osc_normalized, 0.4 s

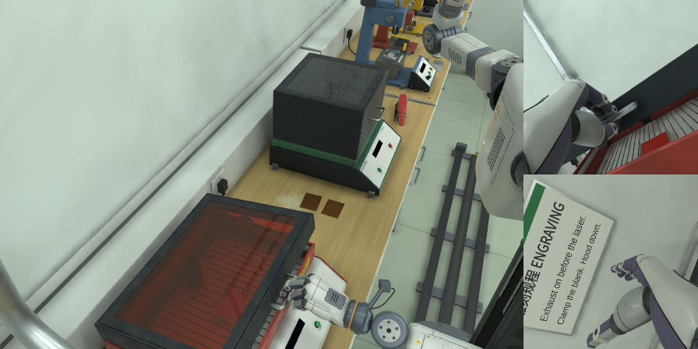R 434 -399 814, 90 41 16, 44 -87 -20, 96, tips 15 -12 123, 21 106 124, 4 106 125, -13 107 122, -28 104 102. L 537 346 239, 78 -17 -60, -58 12 -80, 0, tips 15 -43 122, 22 -53 124, 5 -49 124, -10 -43 56, -22 -42 51. Base. Camera 453 956 1078, 18 -75 -63, -97 -23 0

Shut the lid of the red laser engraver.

[0.000, 0.000, 0.000, 0.000, 0.000, 0.000, -1.00, 0.000, 0.000, 0.000, 0.000, 0.000, 0.000, 0.000, 0.000, 0.000, 0.000, 0.000, 0.000, 0.000, 0.000, 0.000, -0.030, 0.005, -0.181, 0.006, -0.016, -0.001, 1.00, 0.000, 0.000, 0.000, -0.002, 0.007, 0.000, 0.000, 0.000, 0.000, 0.000, 0.000, 0.000, 0.000, 0.000, 0.000, 0.000, 0.000, 0.000]
